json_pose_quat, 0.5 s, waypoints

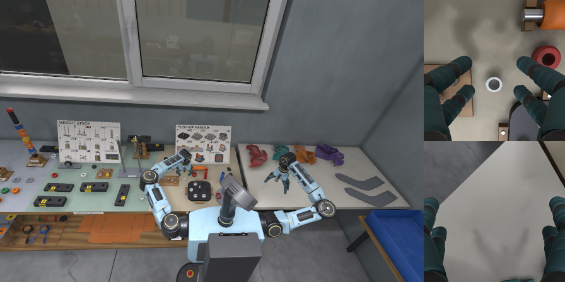R 378 -382 207, -1 0 -100, 65 76 -1, 112, tips 19 -66 131, 19 66 131, -19 66 131, -19 -66 131. L 605 185 53, 24 0 -97, 0 -100 0, 46, tips 19 31 131, 19 -31 131, -19 -31 131, -19 31 131. Base. Camera -457 186 1236, 76 -12 -64, -7 -99 10
{"right": {"position": [0.378, -0.382, 0.207], "rotation": [0.002, -0.344, -0.939, 0.002], "gripper": 0.112, "thumb": [0.019, -0.066, 0.131], "index": [0.019, 0.066, 0.131], "middle": [-0.019, 0.066, 0.131], "ring": [-0.019, -0.066, 0.131]}, "left": {"position": [0.605, 0.185, 0.053], "rotation": [0.000, -0.993, 0.001, -0.121], "gripper": 0.046, "thumb": [0.019, 0.031, 0.131], "index": [0.019, -0.031, 0.131], "middle": [-0.019, -0.031, 0.131], "ring": [-0.019, 0.031, 0.131]}, "base": [0.000, 0.000, 0.000]}

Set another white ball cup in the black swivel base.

{"left": {"position": [0.604, 0.185, 0.024], "gripper": 0.027, "thumb": [0.019, 0.023, 0.130], "index": [0.019, -0.021, 0.130], "middle": [-0.019, -0.021, 0.130], "ring": [-0.019, 0.021, 0.130]}, "base": [0.000, 0.000, -0.001]}
